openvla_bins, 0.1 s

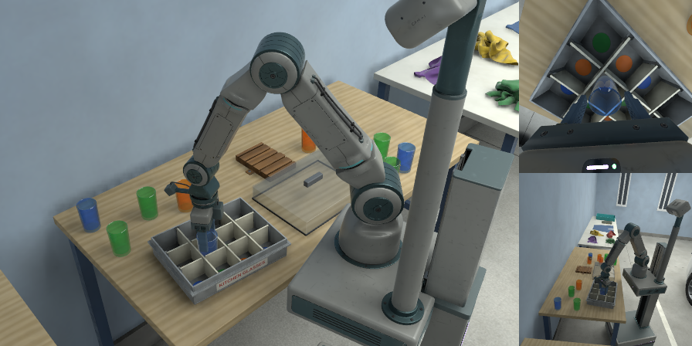R -137 168 1448, 1 81 59, 16 -58 80, 69. Base. Camera 1076, -1 -81 -59

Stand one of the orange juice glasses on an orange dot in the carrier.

127 117 122 128 128 128 160 128 128 128
